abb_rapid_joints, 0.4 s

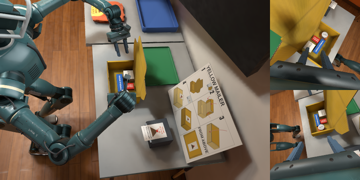R joints 80 44 -46 82 -74 103 -48, 507 -209 233, 0 57 -82, 100 1 0, 81. L joints 102 39 -89 90 -72 64 -15, 547 82 190, 24 -52 -82, -91 -42 0, 39. Torso joints 249. Base. Camera 427 -673 1060, 16 51 -85, 99 -11 12
T_ROB_R: MoveAbsJ [80.0,44.4,-46.3,81.5,-73.9,103.5,-47.7], vmax, fine, tool0;
T_ROB_R: g_MoveTo 81.5;
T_ROB_L: MoveAbsJ [101.7,39.5,-89.4,90.4,-72.2,63.8,-14.7], vmax, fine, tool0;
T_ROB_L: g_MoveTo 39.3;
Set_torso [249.1];
Set_base [0.0,0.0,0.0];

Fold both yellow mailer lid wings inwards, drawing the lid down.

T_ROB_R: MoveAbsJ [90.7,28.9,-52.6,46.1,-82.1,105.9,-66.8], vmax, fine, tool0;
T_ROB_R: g_MoveTo 30.5;
T_ROB_L: MoveAbsJ [103.1,37.2,-83.0,68.1,-61.6,81.5,-42.5], vmax, fine, tool0;
T_ROB_L: g_MoveTo 30.3;
Set_base [0.0,-0.1,0.0];
